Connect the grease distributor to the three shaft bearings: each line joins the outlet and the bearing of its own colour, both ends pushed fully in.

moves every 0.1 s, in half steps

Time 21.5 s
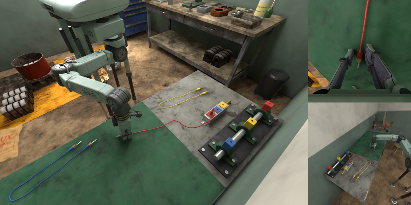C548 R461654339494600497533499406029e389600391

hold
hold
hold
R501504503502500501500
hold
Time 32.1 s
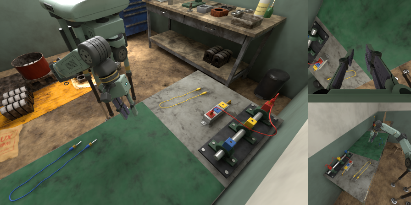C548 R470608335527594481406530514030e389593392

R380540476523528515500e462466535
R384544476523526515500e471476529
R387548478520526513500
R390556478519526515500e480490520
R392562479517526514500e482492517
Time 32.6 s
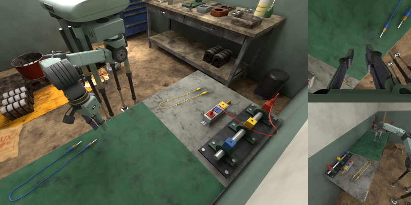C548 R439620328512599496410512542030e381589399

R396570479516526513500e483510511
R407578482513526509500
R428584486510522507500
R449580490504516505500
R474558495501508503500
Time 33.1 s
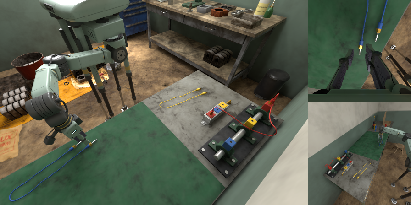C548 R417641324505600506421500561030e376595401

R491536499
R500518500
hold
hold
hold
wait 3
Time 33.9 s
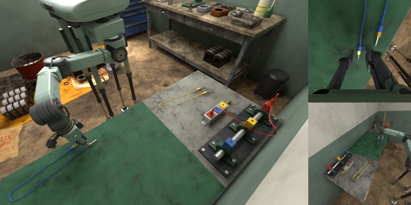C548 R415646324504600506421500562030e375598401

R499512497
R499526494500498500500
R501534496
R501534498
R500526500
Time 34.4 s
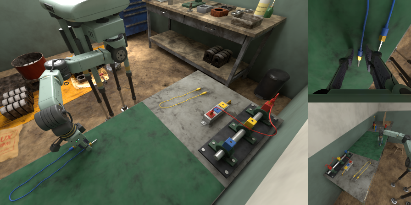C548 R415653323504600506421500561030e375601401

R500518500
hold
R500506500500500500470
hold
hold
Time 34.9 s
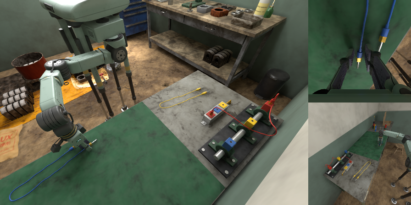C548 R415654323503600506421499561024e375601401

hold
hold
hold
hold
hold
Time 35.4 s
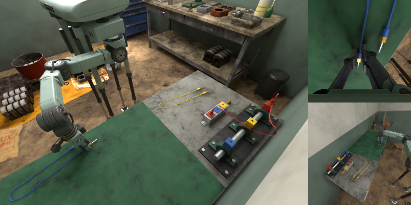C548 R415654323504600506421499561013e375602401

R503502499
R501490498
R500476500
R500458500
R500452500
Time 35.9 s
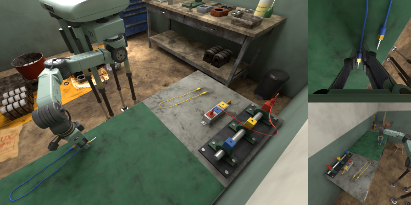C548 R415650323504600506421500561012e375599401

R500468500
R500488500
hold
hold
R508480503497496501500
R520458506493492500500
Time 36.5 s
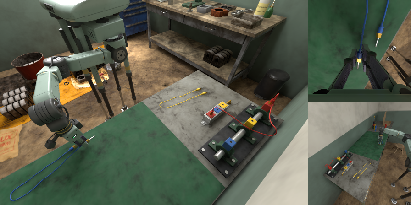C548 R416644323504600505420500560012e376596401

R549440516479488498500
R577436525467482500500
R596442530457480500500
R603454532455480499500e480484527
R608464533455480499500e489488517
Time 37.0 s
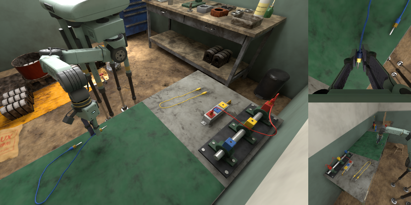C548 R436629329505597475412516544012e371589408

R611468535454482501500e500484507
R616472536456482502500
R614476534459484504500
R619480533461484505500
R621484534462484506500e560494449
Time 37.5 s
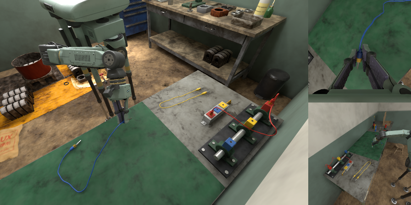C548 R464622338508581442406526523012e377582406

R623486536466486508500e574504436
R623488536470486509500e594510430
R624488537475486510500e611498437
R629490537479488510500e625502438
R626492535485488512500e632504448
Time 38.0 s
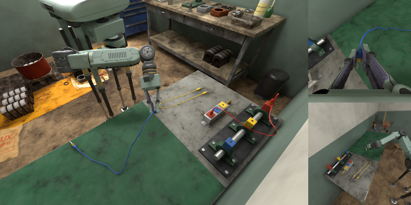C548 R501618349511561422402521502012e404582389

R630494536491488513500e637496463
R627496536491488513500
R629498537487488513500
R624502534478488512500
R623506536472488510500
